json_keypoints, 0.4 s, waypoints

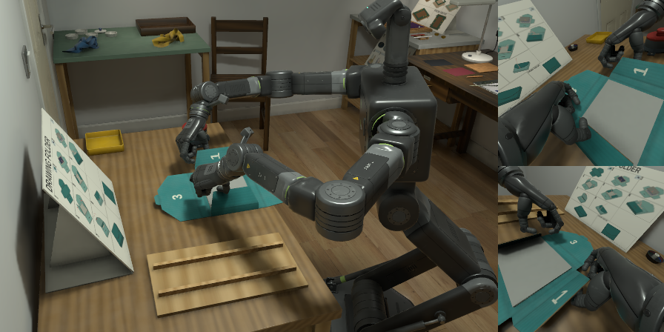R 577 50 50, -29 26 -92, 59 81 5, 17, tips 17 24 106, 17 69 107, 6 44 74, -10 40 66, -22 39 60. L 510 200 51, 0 -39 -92, -99 11 -5, 17, tips 17 -24 106, 17 -70 108, 6 -44 74, -10 -40 66, -22 -39 60. Base. Camera 294 1321 783, 9 -86 -50, -99 -11 2
{"right": {"points": [611.4, 18.3, 160.7, 566.1, 35.0, 49.2, 588.1, 65.2, 51.1], "thumb": [16.6, 24.2, 106.5], "index": [17.0, 69.2, 107.4], "middle": [6.2, 44.0, 74.1], "ring": [-10.0, 40.0, 66.3], "little": [-21.5, 38.9, 59.9]}, "left": {"points": [509.6, 247.0, 161.1, 491.6, 201.9, 49.7, 528.5, 197.8, 51.7], "thumb": [16.8, -24.5, 106.1], "index": [17.1, -69.8, 107.9], "middle": [6.4, -43.6, 74.4], "ring": [-9.7, -40.1, 66.3], "little": [-21.6, -39.3, 59.6]}, "base": [0.0, 0.0, 0.000]}

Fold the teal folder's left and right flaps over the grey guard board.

{"right": {"points": [599.7, 61.1, 123.0, 547.3, 75.1, 14.3, 569.6, 105.4, 14.0], "thumb": [17.6, 24.0, 106.5], "index": [17.0, 69.5, 107.7], "middle": [6.4, 43.7, 75.0], "ring": [-9.5, 40.2, 65.6], "little": [-20.7, 38.7, 60.0]}, "left": {"points": [533.2, 210.3, 123.2, 508.4, 161.5, 14.8, 545.1, 157.5, 14.6], "thumb": [17.9, -24.5, 106.3], "index": [17.1, -69.6, 107.1], "middle": [6.4, -43.6, 74.7], "ring": [-9.8, -40.2, 65.8], "little": [-21.4, -39.3, 59.7]}, "base": [0.4, -0.4, 0.000]}
